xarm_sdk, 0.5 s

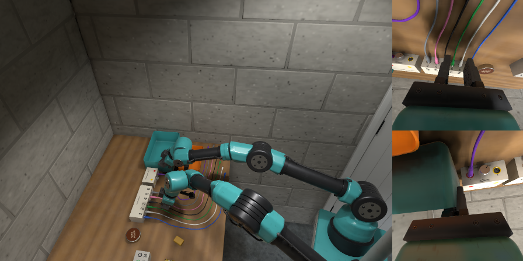R 964 -121 894, 62 19 -76, -30 95 0, 3. L 821 86 904, 30 9 -95, -28 96 0, 30. Camera 374 652 2021, 32 -66 -68, -91 -42 -2
right.set_servo_cartesian([963.7, -121.0, 894.0, 179.8, 40.2, -162.8])
right.set_gripper_position(25)
left.set_servo_cartesian([821.2, 86.4, 904.4, 180.0, 18.1, -163.9])
left.set_gripper_position(270)

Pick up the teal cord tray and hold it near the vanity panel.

right.set_servo_cartesian([923.3, -128.5, 948.0, 180.4, 40.5, -157.6])
right.set_gripper_position(5)
left.set_servo_cartesian([821.1, 86.4, 904.6, 180.0, 18.1, -163.9])
